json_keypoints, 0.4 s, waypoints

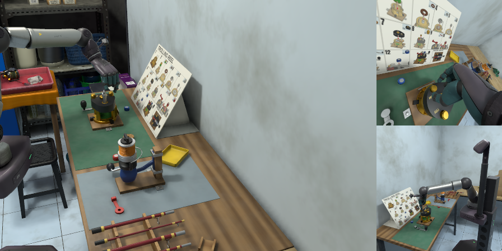R 396 462 143, 0 0 -100, 84 -54 0, 17, tips 15 24 124, 15 70 125, 6 43 74, -10 40 66, -21 39 59. Base. Camera 639 -1053 794, 5 88 -48, 100 -5 3
{"arm": {"points": [395.6, 462.3, 263.0, 380.1, 471.8, 143.0, 411.5, 451.7, 143.1], "thumb": [15.2, 24.1, 124.3], "index": [15.1, 69.8, 125.4], "middle": [6.3, 43.1, 74.3], "ring": [-9.7, 39.7, 66.4], "little": [-21.1, 38.9, 59.2]}, "base": [0.0, 0.0, 0.000]}

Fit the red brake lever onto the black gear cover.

{"arm": {"points": [395.7, 462.5, 269.1, 380.1, 472.0, 149.0, 411.6, 451.8, 149.2], "thumb": [15.0, 23.8, 124.8], "index": [14.9, 70.2, 125.2], "middle": [6.3, 43.2, 74.6], "ring": [-9.7, 39.7, 66.5], "little": [-21.5, 39.0, 58.9]}}
